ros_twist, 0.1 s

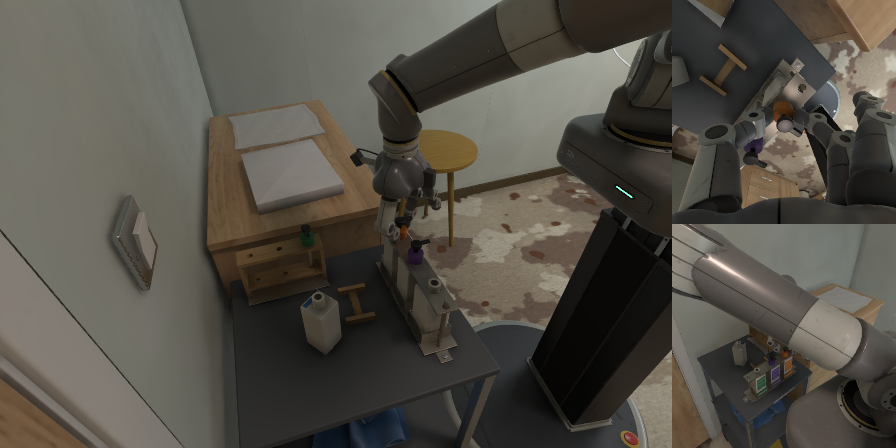R 464 -63 997, -5 -5 -100, -71 -70 7, 23, tips 0 -25 175, 30 98 176, 0 22 177, -30 102 174. Base. Camera 636 487 1461, -6 -78 -62, -99 13 -7

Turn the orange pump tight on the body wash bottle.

twist: {linear: {x: 0.004, y: -0.001, z: 0.010}, angular: {x: 0.00, y: 0.00, z: 0.00}}
gripper: {position: 0.009}
thumb: {thumb_x: 0.000, thumb_y: -0.070, thumb_z: 0.023}
index: {index_x: 0.000, index_y: 0.000, index_z: 0.000}
middle: {middle_x: 0.000, middle_y: 0.093, middle_z: 0.038}
ring: {ring_x: 0.000, ring_y: -0.033, ring_z: 0.029}
cmd_vel: {linear: {x: 0.000, y: 0.000}, angular: {z: 0.00}}
